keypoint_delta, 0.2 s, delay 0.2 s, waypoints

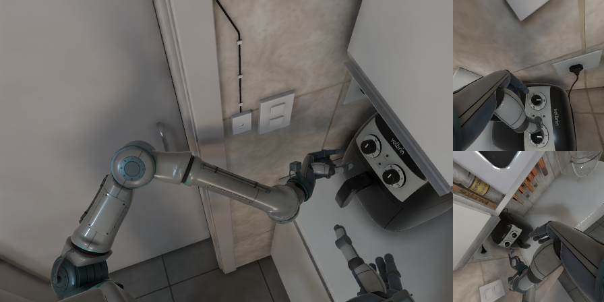R 189 576 175, -2 30 95, 74 64 -19, 93, tips 15 -10 122, 21 103 119, 4 105 123, -13 105 119, -28 101 98. L 257 824 482, 97 -3 22, 17 -51 -84, 34, tips 15 -11 122, 15 -84 123, 6 -36 87, -8 -31 78, -18 -33 71. Camera 1116, -4 85 53, 100 4 0

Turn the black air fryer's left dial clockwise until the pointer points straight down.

R500500501500500499500500499 L537504518501535528479547523t500500500i500500500m500500500r500500501l501500500
